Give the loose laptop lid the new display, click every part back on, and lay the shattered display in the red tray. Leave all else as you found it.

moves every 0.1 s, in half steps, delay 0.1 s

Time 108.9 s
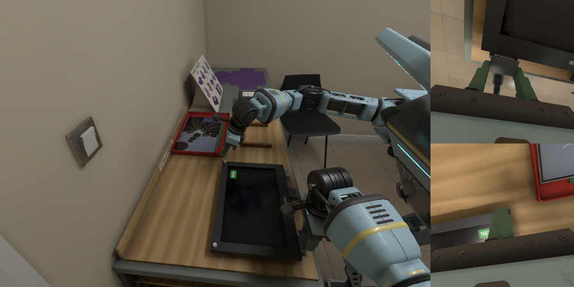C535 R501642427463593504511500599000e590597459 L559648337499600500511500599045e581599262

R502506500 L500512498512500517500
R500506500 L499512498512502519500
R500506500 L498510500510502517500
R500506500 L500508500508500510500
R500506502 L500508500503500505500
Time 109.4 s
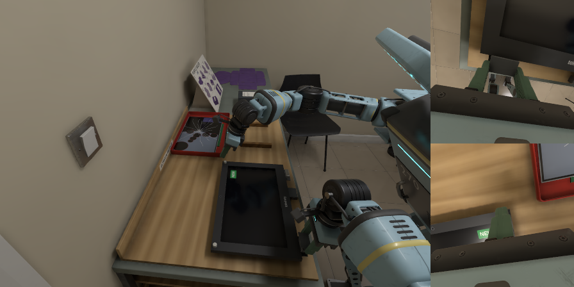C535 R501644427463593504511500599000e590598460 L559651336484598510512492599045e585602256

R500506502500502500500 L500508500
R500506500 L498506501
R500506500 L497502503e498494501
R500506500 L497500505
R500504502 L496500507500500498500
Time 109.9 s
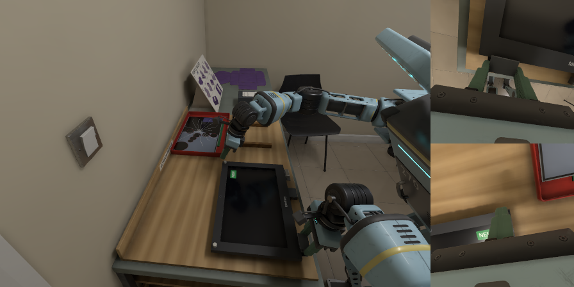C535 R501646427463593505511500599000e590599460 L558652336482598511512491599045e585602256

R500504500 L497500505500500490500
R500506500 L500500502499502479500
R500506502 L500502500495502478500
R500506502 L502504500492502482500
R502506500 L502508500488502489500
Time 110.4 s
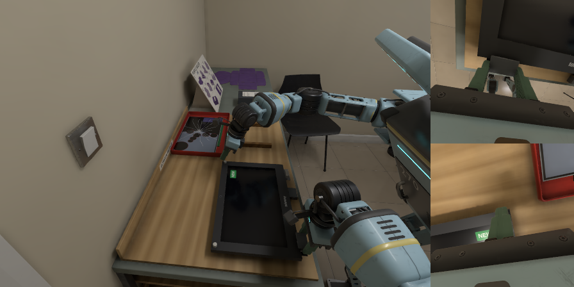C535 R501647427463593505512500599000e590600460 L558652337496600508512492599045e583602260

R502506500 L500508500487500495500
R500506500 L498510500490500498500
R500506500 L499510498
R500506498 L499510498
R500508500 L500510498
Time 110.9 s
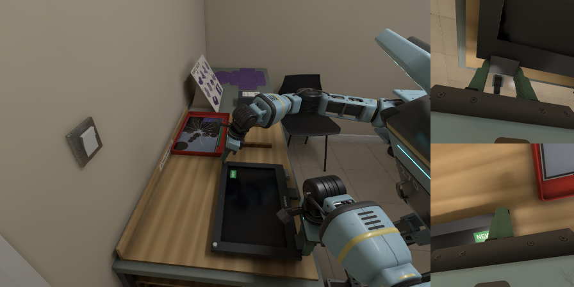C535 R501648427463593505512500599000e590601460 L558654337500600501512499599045e581602263

R500510500 L500514500
R498512500 L500516500
R498514500 L500522498
R500518500 L500526498
R500520500 L500528498
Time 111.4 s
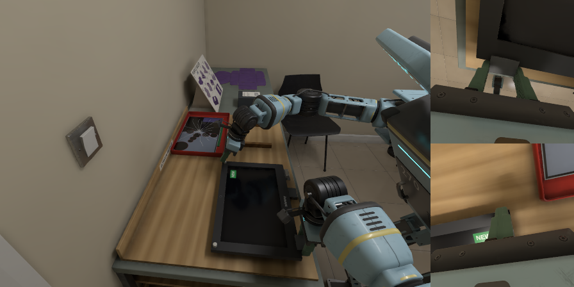C535 R501649427462592505512500599000e590601460 L558655337499600501512499599045e581602263

R498524500 L500530498
hold
hold
R500516500 L500522500
R500510500 L500514500
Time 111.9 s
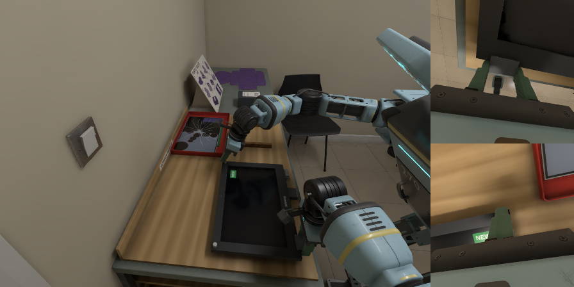C535 R501650427461592504512500599000e590602460 L558655337499600501512499599045e581603263

R500506500 L500506500
R502502500 L500500500500500500513
R502500500
L502498500
hold
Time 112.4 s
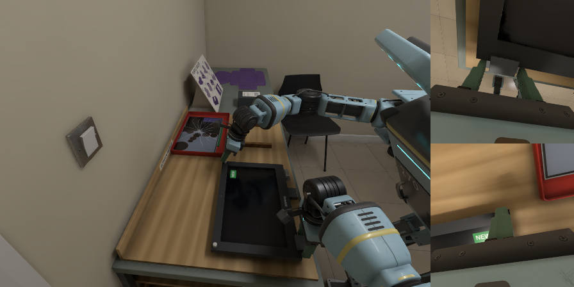C535 R501649427463593505511500599000e590601461 L558655337500600500512500599058e581603263

R500496500 L500496500
R505472497 L496476499e499480504
R517448490499500498511 L488456499500500502491
R550456473498500491500e507470514 L459456500501500506500
R579480455499500487517e509480521 L426470498502500511489
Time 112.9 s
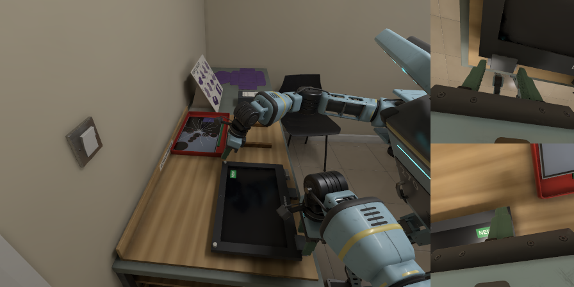C535 R505642426464593504512500599010e591597463 L556648337498600500512500599049e580598264

R593498449500500484500e511488521 L408484498501500515500
R597502448498500483510 L403494499502500517490
R597504448498500483500 L403496499502500517500
R597506448498500483510 L403498499502500517491
R598504446498500483500e503498505 L402498499502500517500
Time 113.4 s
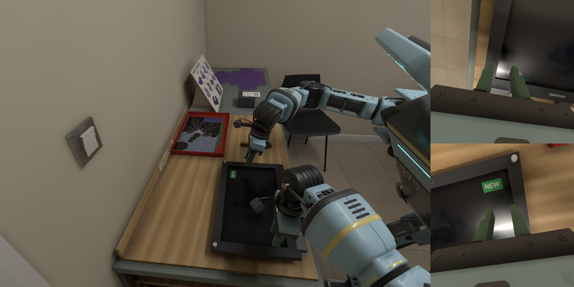C535 R528641413476597503511500599030e593595467 L533645337486599502512500599030e578597269

R600502444498500481510e499496498 L402498499502500517491e488496532
R600502446498500481500e496500493 L402496497502500517500
R598504446498500483509e493500486 L402496499502500519495
R596504445498500483500e492502484 L405498499502500517500
R589502450498500485500e492502484 L414494499502500517495
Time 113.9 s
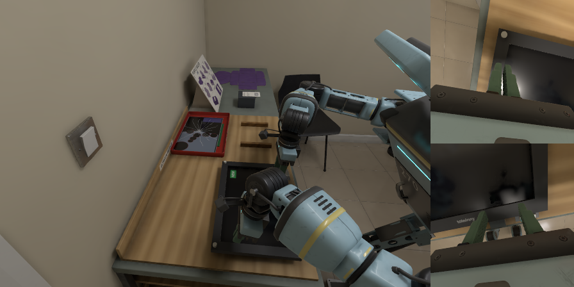C535 R554642398491600502511499599059e593595466 L506644336472596504512500599004e574598278

R564516466499500487500e493512488 L436504499501500513500
R531520481498500493500e496514493 L459498500500500508500
R512516493e499508498 L481500502
R502506499 L494500501
hold
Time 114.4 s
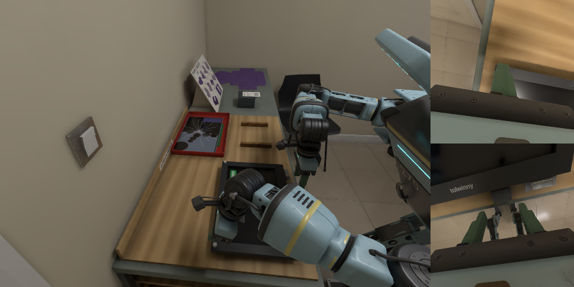C535 R568645390500600500511500599059e592597463 L491643336463593505512500599000e572598287

hold
R500518500
R500538502
R500550502 L500502500
R500552502
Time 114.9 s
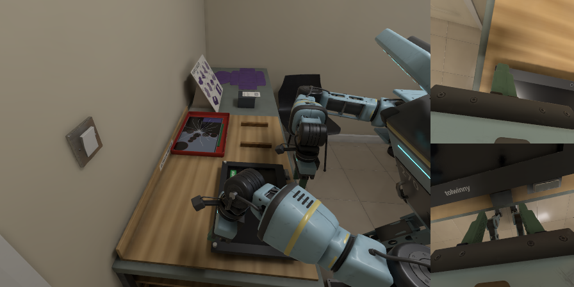C535 R568651390500600500511500599059e592599464 L491643336463593505512500599000e572598287

R500548500
R500538500
R500526500
R500514500
R500506500
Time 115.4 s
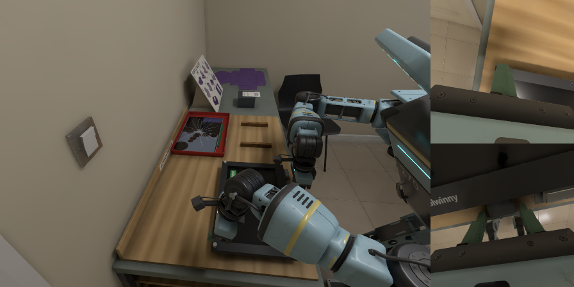C535 R568661390500600500511500599059e592606464 L491643336463593505512500599000e572598287

hold
hold
R500500500500500500471
hold
hold
hold
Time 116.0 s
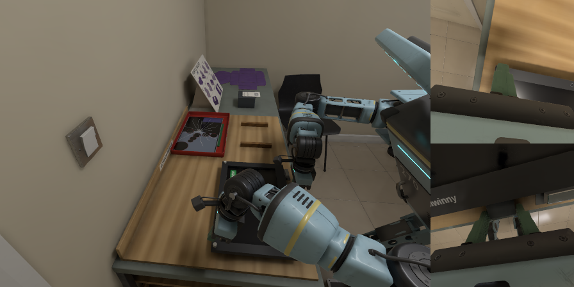C535 R568662390500600500511500599045e592606464 L491643336463593505512500599000e572598287

hold
hold
R500486500
R500460500
R499442514e504464509
R496438540
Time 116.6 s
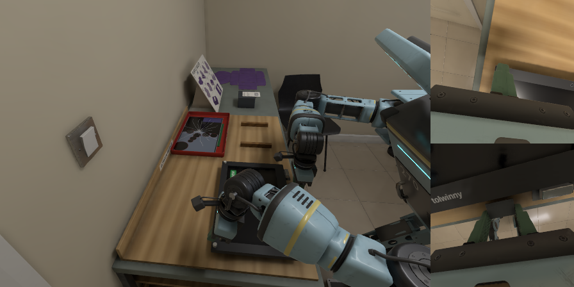C535 R568656391500600500511501599045e592604464 L491643336463593505512500599000e572598287

R494454566
R494478583500500498500
R496496577
R497500555
R497500530
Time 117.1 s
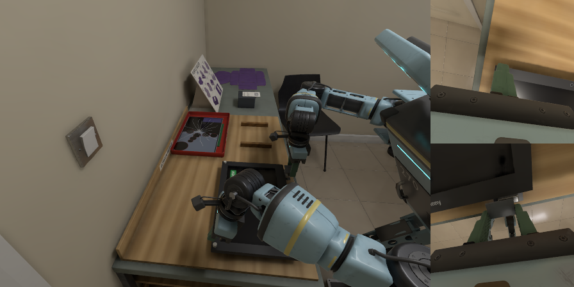C535 R567648409500600500511500599045e600600477 L491643336463593505512500599000e572598287

R499500512
hold
hold
R500504498498502508500
R500508500496502516500 L500502500
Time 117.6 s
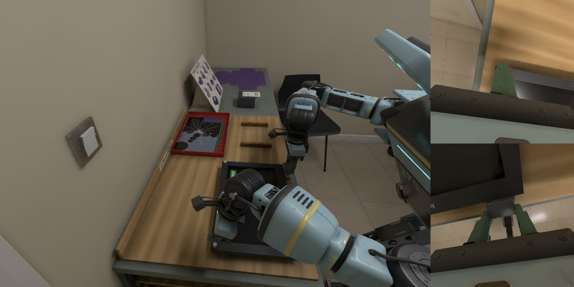C535 R567648412499600500511500599045e602600480 L491643336463593505512500599000e572598287

R501510502493500521500e521502524 L500504500
R501510502492500523500e524502527 L500506500
R500508502493500519500 L500506500
R500508500495500513500 L500506500
R500508500 L500506500
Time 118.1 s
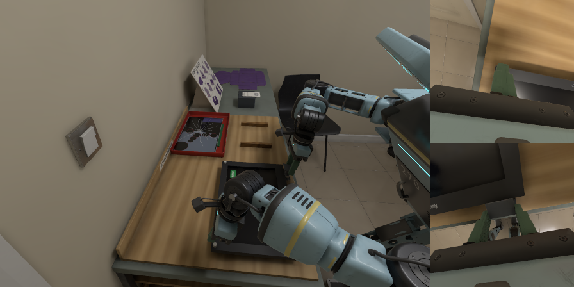C535 R567650412481598494511508599045e607601486 L491644336463593505512500599000e572598287

R500508500 L500504500
R498506500 L500504500
R497502497 L500506500
R495500495 L500506500
R495500495 L500506500
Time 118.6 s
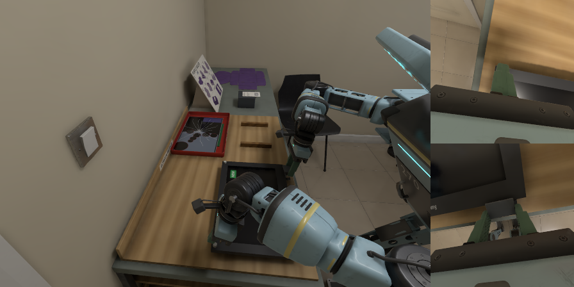C535 R566652411480598494511509599045e607602486 L491646336463593505512500599000e572599287

R497500497498500489500 L500504500
R499500498497498479500 L500504500
R500500498499498477500 L500506500500498500500
R500502498502498482500 L500506500
R500506500507500487500 L500506500
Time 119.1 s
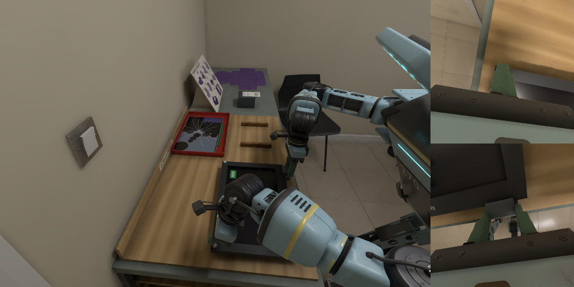C535 R566652411494600493511507599045e605602484 L491647336463593504511500599000e572600287

R500508500512500493500 L500504500
R498510500509500496500 L500504500
R498510501
R500510502 L502504500
R500508502502500500500 L502508500
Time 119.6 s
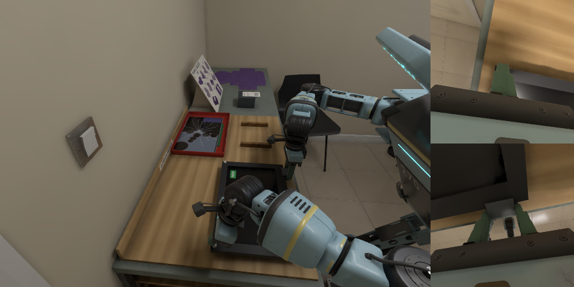C535 R566654411499600499511501599045e601603480 L491648336463593504511500599000e572600287

R500512502 L500512500
R500516502 L498512500
R500520502 L498514500
R500524502 L498518500
R500526502 L498520500
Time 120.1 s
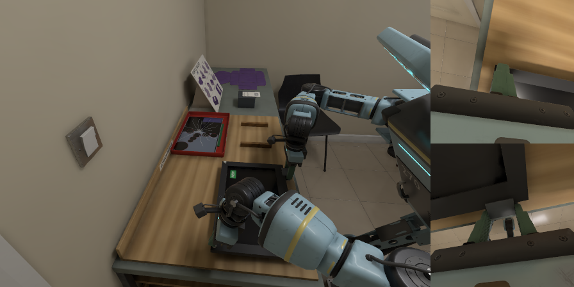C535 R566654411499600500511500599045e601603479 L492649336462592504511500599000e572601286

R500530502 L498522500
hold
hold
R500522500 L498516500
R500514500 L500510500
R500506500 L500504500
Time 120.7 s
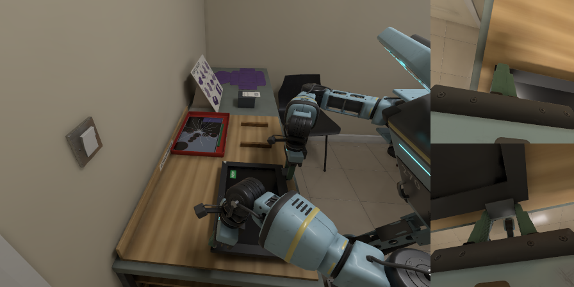C535 R566654411499600500511500599045e601603479 L492649336462592504511500599000e572601286

R500500500500500498513e500492502 L500500500
hold
hold
L500500500
R500498500 L500496500
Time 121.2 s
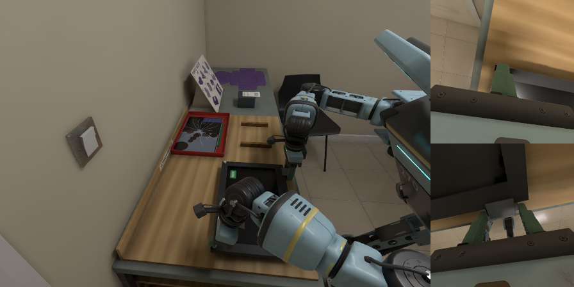C535 R566654411500600500511500599058e601602479 L492649336463593504511500599000e572602286

R500488500 L504470499
R500472500500500502503 L511444498500500500513e504466491
R503454505 L539438493500500498500
R508442510501500504508 L571444489499500494524
R513442515501500506500 L593464484498500491500
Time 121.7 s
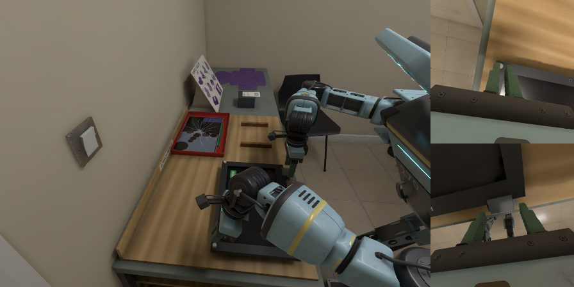C535 R566647412499600500511500599067e602597480 L498638335464593504511500599020e574595279

R515444522502500509511 L601478484500500492515e524482434
R519448531501500513500 L605488483500500490500
R524452537501500513508 L607488483498500489515
R522462534501500513500 L605486483498500489500
R518468527502500511500 L605486483498500489515
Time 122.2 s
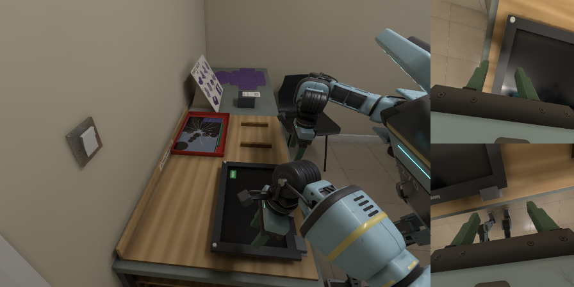C535 R571633418489599501511500599088e609592487 L523633331470595503511500599055e580592265

R512480517502500507500 L605488483500500490500e529490458
R506488510501500504500 L605488483500500490515e531486458
R503494505 L603488484498500489500
R501498502500500500503 L598490485498500489506
L575490488500500492500
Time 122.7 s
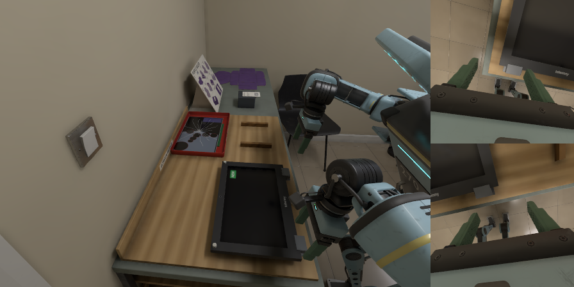C535 R574628423483598502511500599088e614590491 L551629326478598503511500599085e588590253

L547494491499500494500
L523498497
hold
hold
hold
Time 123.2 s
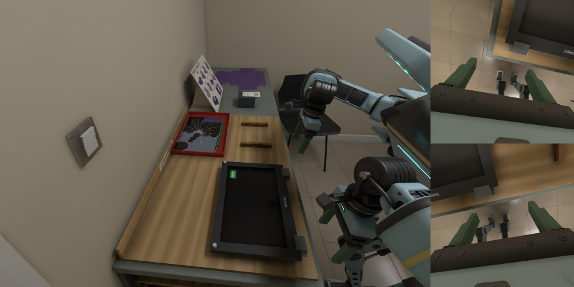C535 R574628423483598502511500599091e614590491 L563628324482598502511500599090e591590250

L500500500
hold
hold
hold
hold
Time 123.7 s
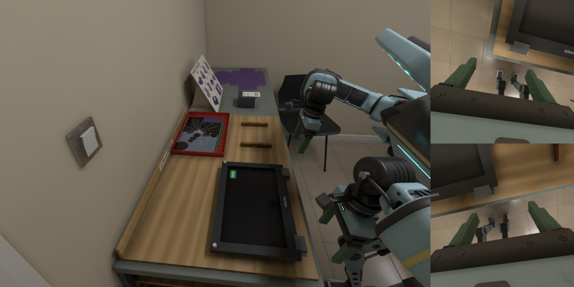C535 R574628423483598502511500599091e614590491 L563628324483598502511500599090e591590250

hold
hold
hold
hold
hold
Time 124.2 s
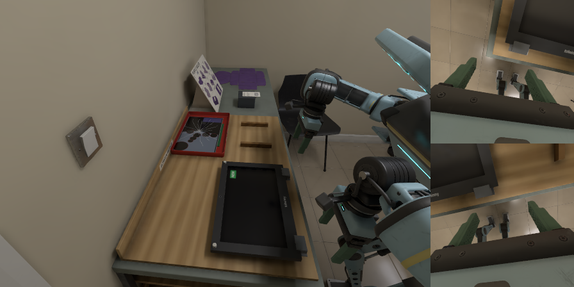C535 R574628423483598502511500599091e614590491 L563628324483598502511500599090e591590250

done
